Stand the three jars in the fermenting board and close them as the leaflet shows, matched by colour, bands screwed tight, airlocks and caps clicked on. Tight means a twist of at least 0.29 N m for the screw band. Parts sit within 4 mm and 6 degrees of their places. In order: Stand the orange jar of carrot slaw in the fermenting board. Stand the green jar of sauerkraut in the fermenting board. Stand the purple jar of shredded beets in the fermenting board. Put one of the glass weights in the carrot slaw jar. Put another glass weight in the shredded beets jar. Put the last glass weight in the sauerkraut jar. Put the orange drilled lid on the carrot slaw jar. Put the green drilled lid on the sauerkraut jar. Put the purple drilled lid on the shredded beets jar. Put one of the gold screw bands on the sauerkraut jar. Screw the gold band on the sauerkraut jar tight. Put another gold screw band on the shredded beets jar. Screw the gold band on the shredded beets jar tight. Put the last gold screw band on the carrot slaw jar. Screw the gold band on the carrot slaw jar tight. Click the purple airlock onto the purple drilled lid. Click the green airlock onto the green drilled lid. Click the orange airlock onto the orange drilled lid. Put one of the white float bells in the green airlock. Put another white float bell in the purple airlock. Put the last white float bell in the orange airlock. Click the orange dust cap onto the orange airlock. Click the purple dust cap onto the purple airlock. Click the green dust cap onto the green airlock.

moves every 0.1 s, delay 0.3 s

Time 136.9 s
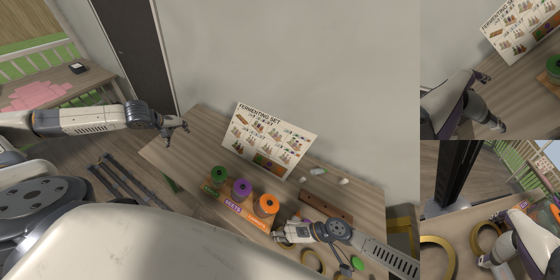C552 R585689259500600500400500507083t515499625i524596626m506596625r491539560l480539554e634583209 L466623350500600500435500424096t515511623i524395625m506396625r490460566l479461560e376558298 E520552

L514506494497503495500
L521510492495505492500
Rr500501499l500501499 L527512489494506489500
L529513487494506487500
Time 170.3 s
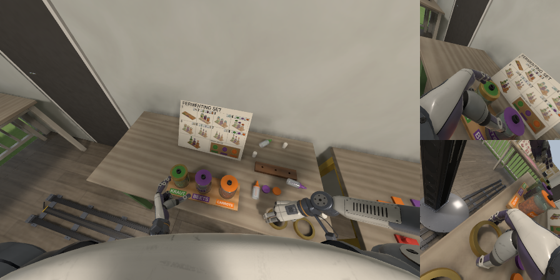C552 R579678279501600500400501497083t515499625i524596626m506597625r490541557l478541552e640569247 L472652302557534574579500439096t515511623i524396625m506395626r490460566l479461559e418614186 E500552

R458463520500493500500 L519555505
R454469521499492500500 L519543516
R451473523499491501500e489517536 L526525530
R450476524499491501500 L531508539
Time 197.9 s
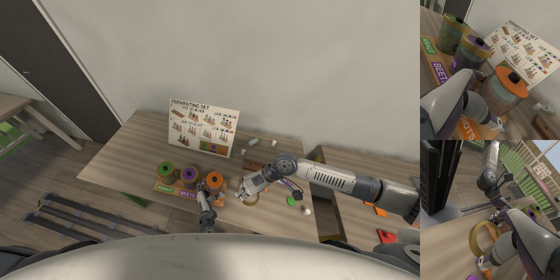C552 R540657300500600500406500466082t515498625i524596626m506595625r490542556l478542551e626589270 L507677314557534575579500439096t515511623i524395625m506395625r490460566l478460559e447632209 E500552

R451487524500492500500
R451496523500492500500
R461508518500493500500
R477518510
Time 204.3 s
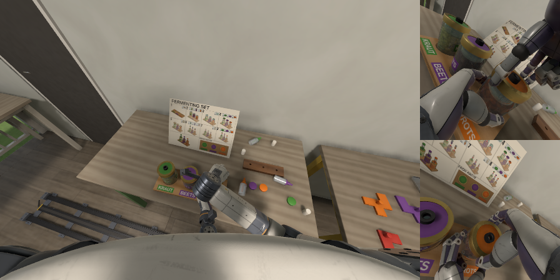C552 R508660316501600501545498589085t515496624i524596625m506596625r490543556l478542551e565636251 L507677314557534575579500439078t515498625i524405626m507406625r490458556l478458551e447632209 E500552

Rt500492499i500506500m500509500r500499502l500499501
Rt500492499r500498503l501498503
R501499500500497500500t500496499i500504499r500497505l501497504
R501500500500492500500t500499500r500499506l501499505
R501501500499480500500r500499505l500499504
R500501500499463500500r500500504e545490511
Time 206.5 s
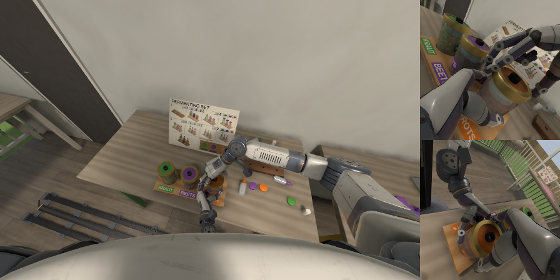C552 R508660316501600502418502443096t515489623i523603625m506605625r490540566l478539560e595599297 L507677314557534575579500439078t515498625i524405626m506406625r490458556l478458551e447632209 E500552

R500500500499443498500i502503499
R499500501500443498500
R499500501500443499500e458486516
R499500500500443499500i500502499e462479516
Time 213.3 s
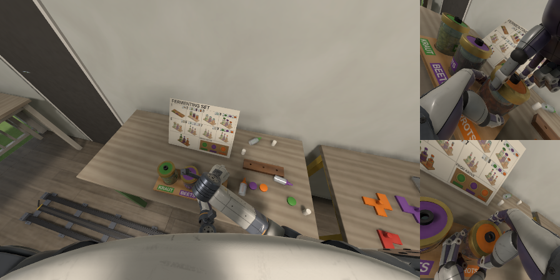C552 R508661316501600501548498588081t512499624i525595626m507594625r490543556l478542551e564636250 L506677314558534574578500438078t515499625i524405626m506406626r490458556l478458551e446632209 E500552

R499498500500496500500t499499500i501501500m500501500 L500500498t500501500i500499500m500499500
Rt499497500i501503500m500503500 Lt500503500i500497500m500497500
Rt499496500i501505500m500505500 Lt500505500i499497501m500495500
Rt501492499i499505500m500510500r500498503l501498504 Lt500511499i499492499m500490500r500500503l501502504
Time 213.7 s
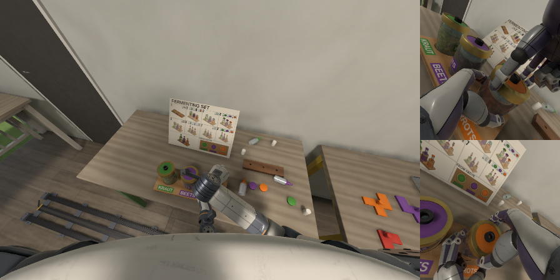C552 R508661316501600501545498589083t512497624i524596626m506595625r490543556l478542551e565636250 L506677314558534574579500438081t515500624i524404625m506404626r490458556l478458551e446632209 E500552

Rt503493499i499505499m500508500r500499503l500499503 Lt500509499m500492499r500501504l500501503
Rt503496500r500498507l501498506 Lm500496499r499500505l501502506
Rm500501500r500499504 Li501500500r499500504l500501503
R501498500t501510502i500500499m500494500r500499506l501499505 L499500499t500491501i500505501m500505500r500502506l501501505
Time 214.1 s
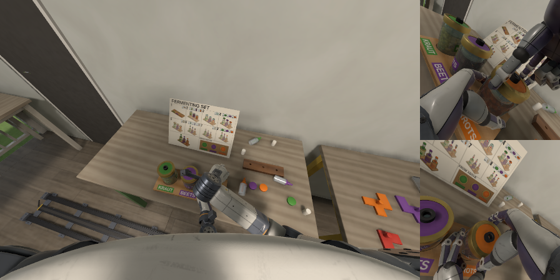C552 R508660316501600501545498590096t513489623i524602626m507605625r490542559l478540554e565636250 L506677313557534574579500439096t515511624i523395625m507394626r490458559l478460554e446632209 E500552

R502489500t501514501i500503499m500488500e502498505 L492500491t500485501i500512501m500512500
R506479501t501513501i500504499m500488500l500500502e504497508 L484500480i500512500m500512500r500501503
R520476503502500499500t501498501m500488500e515497506 L475500467t500490500i500510500m500512500r500500501l500500501
R537481504503500497500t500493499m500488500e529496500 L471497460t500489500i500511500m500512500
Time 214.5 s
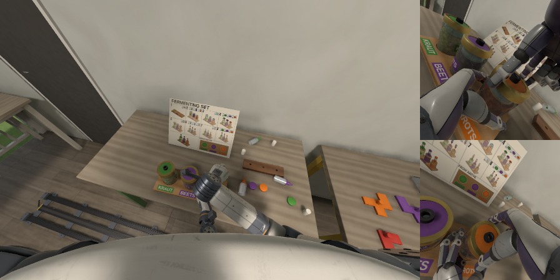C552 R508659316501600501545499589090t514494624i524599626m506599625r490541565l479539559e565635251 L505677312557534575579500439087t515503625i523401626m507400625r490460565l479461559e445632208 E500552

R551491505504500496500m500488500e542494493 L475481466t500487500i500512500m500512500
R555500506505500497500t500507501i500496501m500499500e548491488 L483463479t500495500i500511500m500512500
R557507506505500497500t501527502i499487503m500495499r500500498l500500498e551488484 L485450494t500497500i500504500m500505500e484483474
R557510506505501496500t500509500i500491500m500497500r500500501l501500500e551484483 L481447502t500498500i500504500m500504500
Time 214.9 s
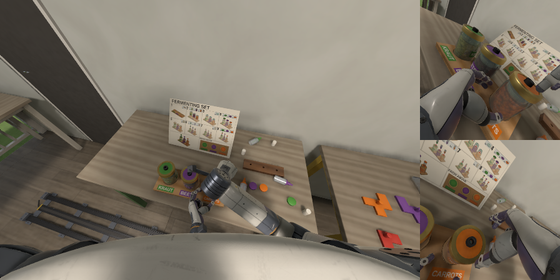C552 R521652317504600505544494589086t515492624i524604625m506584625r490541566l479539559e575634251 L495675299557535574579500439057t515488625i523416626m506416625r490460566l479461560e434626197 E500552

R555512506505501496500t500503498i500492499 L471451509i500502500
R554513507504500496500t500498498i500496498l500500501 L461458512i500503500m500502500
R554513506504500496500t500506499i500492499 L453466514t500489498i500507499m500506499r500500498l500500498
R554513506505500496500t500503500i500489500e542473483 L450473515t500499500i501500500m499500500r500499500l501500500
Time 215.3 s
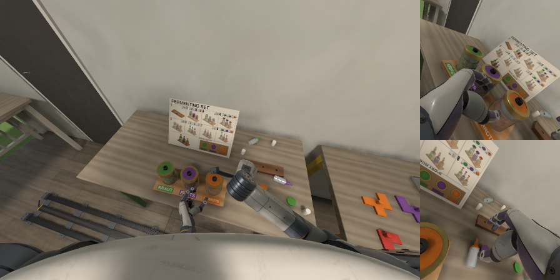C552 R546656320509599512544485588064t515506625i524591626m506580625r490541566l479539559e594628245 L485653299557535574579500439046t515484625i523423626m506423625r490460566l479461560e428619188 E500552

R555514506505501497500t500504500i500495500e541471484 L446480516i500498500m500499500r500500501
R556514507505501497500t500504500i500495500e537470486 L445484517r500500501l500500501
R555515507505500496500t500513499i500495500m500494499r500500498l501500499e532470487 L443486518
R553515506505500496500t500502500i500497500m500500499r500499500l501500500 L444487517
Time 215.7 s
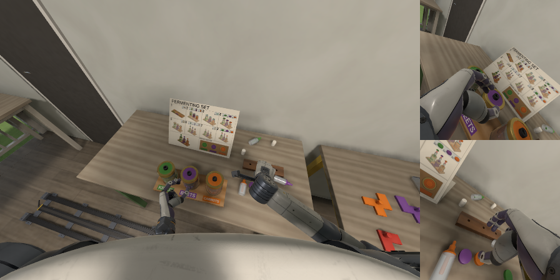C552 R568661323514597518544478587055t515511625i524582625m506579625r490541566l478539559e611618238 L465643305558535574579500439043t515482625i524424625m506424625r490460566l479461560e415614187 E500552

R552517506504500497500m500501500 L444487517
R548520505504500497500i500501500r500500501 L444487516
R537521503503500497500 L444486517
R523521502 L443487517
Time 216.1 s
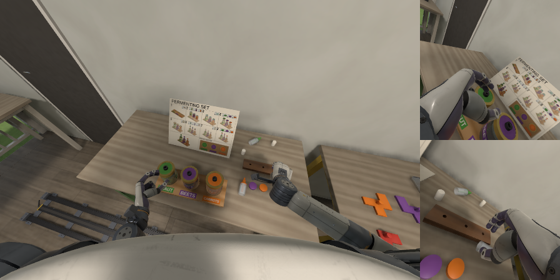C552 R589668325519595524542470586048t515515624i524579625m506579625r490540566l479539559e623607233 L443638312558534574579500439045t515483625i523423625m506424625r490460566l478461560e397606192 E500552

R510514501 L443487517
L443487517
L444487517
L444487516
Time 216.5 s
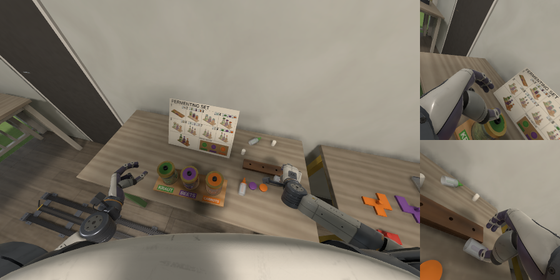C552 R598674326521594526542468585050t515514625i524579625m506579625r490540566l479539559e624605231 L423633318558534574579500439045t515483625i523423625m506424625r490460566l478461560e382594197 E500552

L445487516
L447487515
L455489513
L466492510
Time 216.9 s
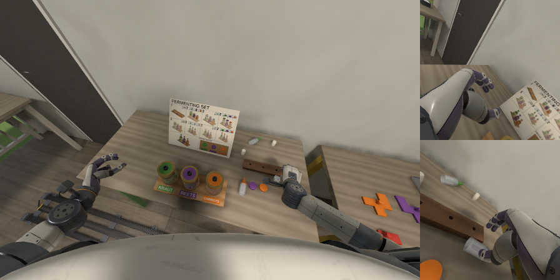C552 R598674326521594526542468585050t515514625i524579625m506579625r490540566l479539559e624605231 L401628325558534574579500439045t515483625i523423625m506424625r490460566l478461560e376585199 E500552

L481495506
L493498502
hold
hold
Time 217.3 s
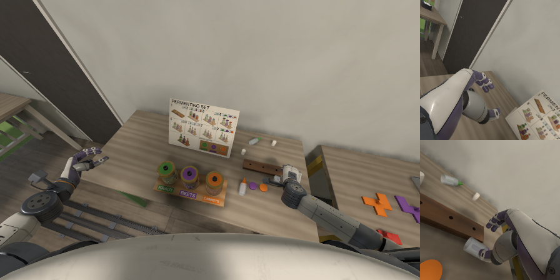C552 R598674326521594526542468585050t515514625i524579625m506579625r490540566l479539559e624605231 L387624329558534574579500439045t515483625i523423625m506424625r490460566l478461560e375584201 E500552

R499508500501500500500e498503502
R498516501
R497523501
R498524500
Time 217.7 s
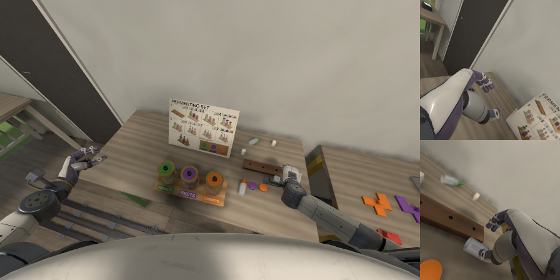C552 R597676326521594526542467585050t515514625i524579625m506579625r490540566l479539559e624605231 L387624329557534574579500439045t515483625i523423625m506424625r490460566l478461560e374584201 E500552

R499522499
R500516500 L500500500
R501509500
R500504500
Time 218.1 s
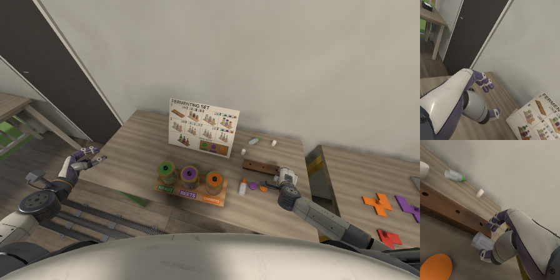C552 R597685326521594526542467585050t515514625i524579625m506579625r490540566l479539559e620610231 L387624329557534574579500439045t515483625i523423625m506424625r490460566l478461560e374584201 E500552

hold
hold
hold
Rt500513500i500488500m500488500
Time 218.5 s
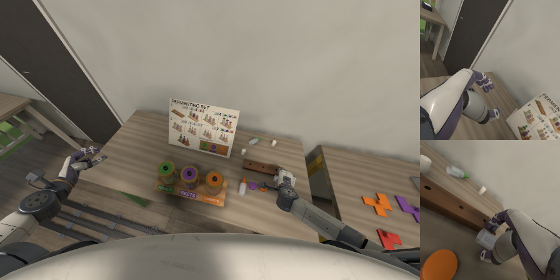C552 R597686326521594526542467585050t515514625i524579625m506579625r490540566l479539559e619611231 L387624330557534574579500439045t515483625i523423625m506424625r490460566l478461560e374584201 E500552

hold
Rt500512500i500488500m500488500
Rt500504499i500497499m500498499r500500499
Rt502518494i499491497m499493496r500500497l500500498
Rt503532488i498485495m499486493
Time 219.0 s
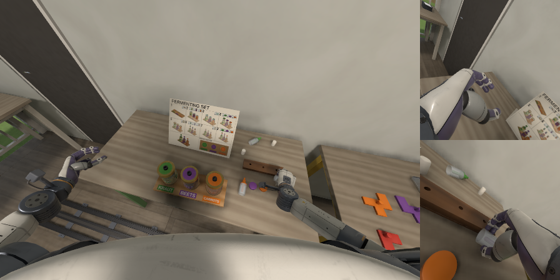C552 R597686326521594527542467584033t515523625i524571626m507570626r490540566l479539559e619611231 L387624330557534574579500439045t515483625i523423625m506424625r490460566l478461560e375584201 E500552

Rt504536485i498481494m499482493r500500497l501500497
Rr500500497
Rt505535486i498479494m499481493r500500497l501500497
Rm499480492r500500497
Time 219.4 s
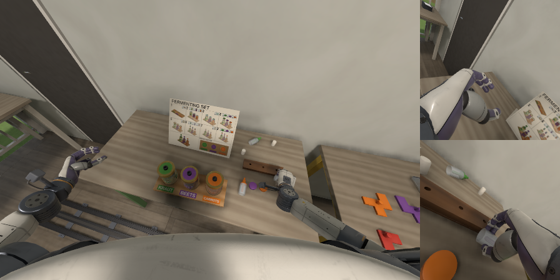C552 R597686326521594527542467584029t515527624i524571625m506570625r490540563l479539557e619611231 L387624330557534575579500439045t515483625i523423625m506424625r490460566l478461560e375584201 E500552

Rr500500497l500500498
Rt505535485m500481492l500500498
R500497500i497480494r500501497
R499488500500500501500
R491477500501498504500t504535486m499482493l500501499
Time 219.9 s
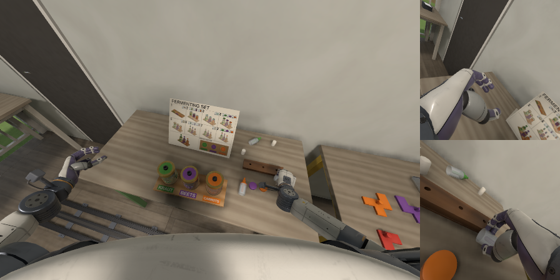C552 R597686326521594527542466584029t515526624i524570625m506569625r490540560l479539554e619611231 L387624330557534575579500439045t515483625i523423625m506424625r490460566l478461560e375584201 E500552

R479468499502494509500e515482499
R468465498502491513500t504534486i498481494r499501499l500501499e517480500
R462468498502489516500e515481500
R459473498502489517500e510486500
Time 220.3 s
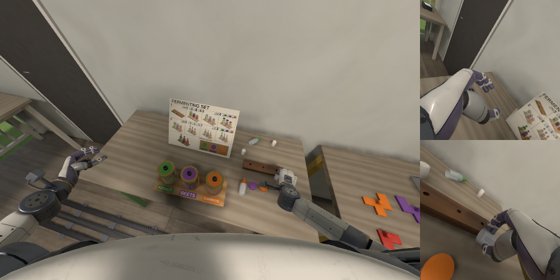C552 R593678326515595529541468585028t515526624i523570625m506569625r491541557l479540552e622607230 L387624329557534574579500439045t515483625i523423625m506424625r490460566l478461560e374584201 E500552

R459476499502488517500t504533487i498482495m499483493r500501499l500501499e508488501
R459479500502488517500e506491503
R460480500501488517500e506493505
R459480500500488518500e505494507
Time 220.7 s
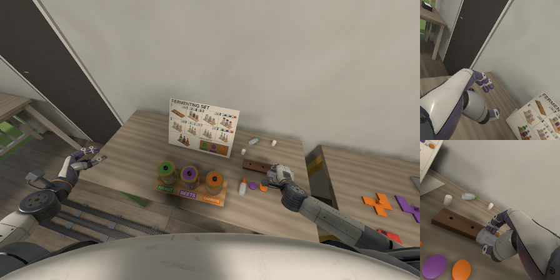C552 R576667326489594532534473590029t515526624i523570625m506569625r490542557l478541551e627601230 L387624330557534574579500439045t515483625i523423625m506424625r490460566l478461560e374584201 E500552

R459481499499487518500e504495509
R460481500499487517500e503496511
R460481500499487517500e502497514
R460481501498488517500t503532487r500501500
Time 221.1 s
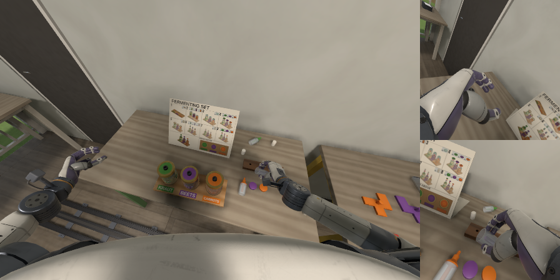C552 R559659326462588529524480595029t515526624i523570625m506569625r490542556l478541551e628599233 L387624330557534575579500439045t515483625i523423625m506424625r490460566l478461560e374584201 E500552

R460481500497487517500
R460482500497487516500
R460482501497487516500
R460482501496487516500
